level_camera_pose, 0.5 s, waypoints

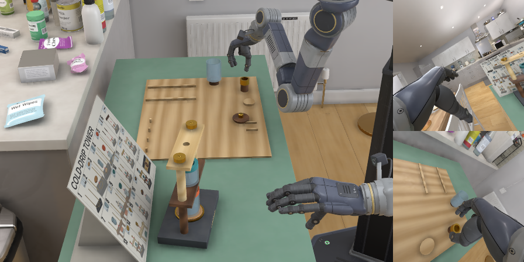R 130 877 1791, 0 100 0, -68 0 74, 48, tips 15 16 124, 23 78 126, 6 79 126, -10 40 66, -21 39 60. L 166 724 818, -71 69 12, 70 71 9, 96, tips 15 12 123, 21 -106 124, 4 -106 125, -13 -107 122, -28 -104 102. Base. Camera 1013, -2 54 84, 100 3 0
R532719698500600500432500574048t500500500i500500500m500500500r500500500l500500500 L541681454429569512570571509096t500500500i500500500m500500500r500500500l500500500 B500500500

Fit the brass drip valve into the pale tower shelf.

R538731708500600500437500577048 L542681454
